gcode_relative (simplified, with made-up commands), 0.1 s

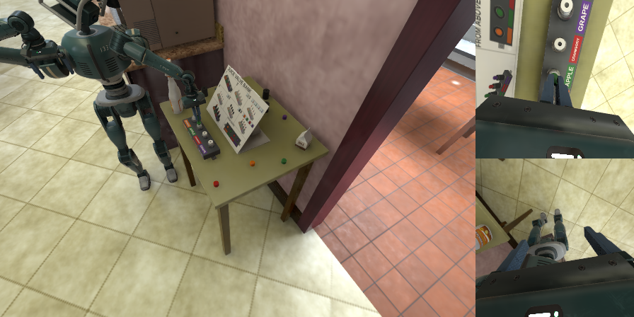R 279 -139 360, -1 0 -100, 0 -100 0, 110. L 488 423 117, 26 4 -97, 14 -99 -1, 6. Base. Camera 1412 316 907, -59 21 -78, 33 94 1

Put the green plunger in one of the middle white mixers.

T2 G91 G1 X0.0 Y0.0 Z-3.4 A0.0 B0.0 C0.0 S6.3
